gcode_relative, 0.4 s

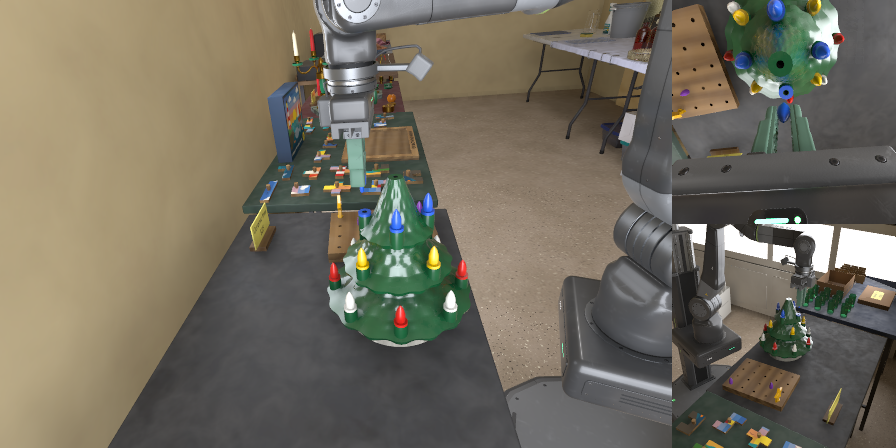R 503 178 260, 0 -1 -100, -28 96 -1, 13. Base. Camera 300 649 478, 40 -77 -50, -90 -42 -9

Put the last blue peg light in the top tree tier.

G91 G1 X-2.2 Y2.9 Z-7.8 A-0.1 B0.0 C0.5 S0.0
